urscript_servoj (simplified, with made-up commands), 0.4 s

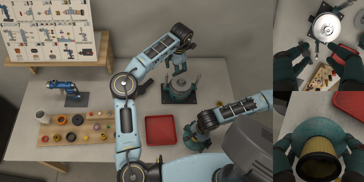R joints 91 23 -111 127 78 -73 75, 287 -34 54, 1 0 -100, 86 51 0, 104, tips 20 -60 131, 19 61 131, -19 61 131, -19 -60 131. L joints 101 14 -94 62 -80 94 -104, 564 69 226, 0 0 -100, -88 -47 0, 38, tips 19 27 131, 19 -27 131, -19 -27 131, -19 27 131. Torso joints 646. Base. Camera -10 200 1032, 49 5 -87, 2 -100 -4
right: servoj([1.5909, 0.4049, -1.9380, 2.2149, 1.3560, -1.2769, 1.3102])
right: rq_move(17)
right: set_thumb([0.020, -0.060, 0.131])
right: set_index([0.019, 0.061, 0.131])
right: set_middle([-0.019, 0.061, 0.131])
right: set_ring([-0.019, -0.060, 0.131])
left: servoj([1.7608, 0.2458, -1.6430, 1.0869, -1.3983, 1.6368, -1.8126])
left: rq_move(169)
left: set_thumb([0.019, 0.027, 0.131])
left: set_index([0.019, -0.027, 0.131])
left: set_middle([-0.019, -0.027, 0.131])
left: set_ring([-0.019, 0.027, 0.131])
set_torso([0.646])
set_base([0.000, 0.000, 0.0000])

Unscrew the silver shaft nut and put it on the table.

right: servoj([1.5569, 0.3937, -1.9724, 2.2133, 1.3019, -1.2594, 1.3371])
right: rq_move(50)
right: set_thumb([0.018, -0.037, 0.134])
right: set_index([0.021, 0.025, 0.134])
right: set_middle([-0.017, 0.025, 0.134])
right: set_ring([-0.017, -0.027, 0.134])
left: servoj([1.6771, 0.1666, -1.6292, 1.0424, -1.4608, 1.5885, -2.7266])
left: rq_move(168)
left: set_index([0.019, -0.027, 0.132])
set_base([0.000, 0.000, -0.0001])
